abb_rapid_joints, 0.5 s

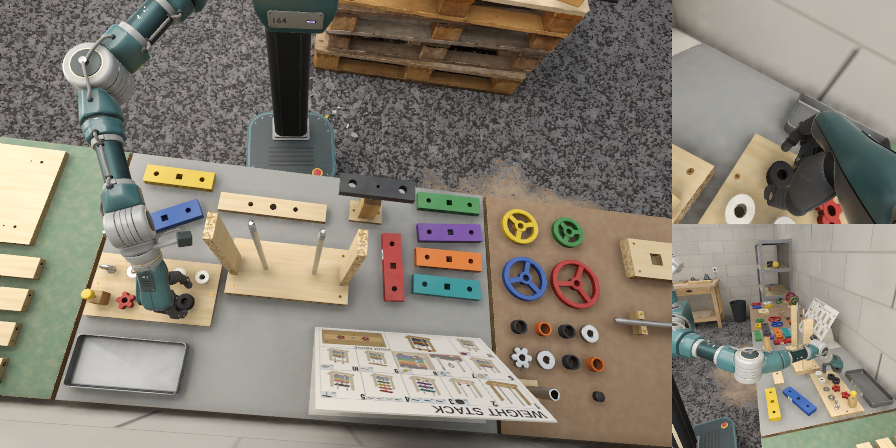R joints 76 42 -84 60 80 -42 29, 741 -245 64, 3 28 -96, 100 -9 0, 30, tips 15 16 124, 15 78 126, 7 43 74, -10 41 66, -21 39 60. Torso joints 597. Base. Camera 879 3 933, -34 12 -93, 6 99 10
MoveAbsJ [76.2,42.0,-83.9,59.7,80.0,-41.9,29.3], vmax, fine, tool0;
g_MoveTo 29.5;
Set_thumb [14.9,16.1,124.4];
Set_index [15.3,77.9,125.5];
Set_middle [6.6,43.2,73.9];
Set_ring [-9.8,40.6,66.1];
Set_little [-21.4,39.3,59.8];
Set_torso [596.7];
Set_base [0.0,0.0,0.0];

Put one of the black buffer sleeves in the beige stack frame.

MoveAbsJ [77.2,44.0,-87.1,63.8,71.0,-41.0,51.0], vmax, fine, tool0;
g_MoveTo 29.7;
Set_thumb [15.0,15.8,124.4];
Set_ring [-9.8,40.7,66.1];
Set_little [-21.2,39.3,60.0];
Set_base [-0.1,0.0,0.0];
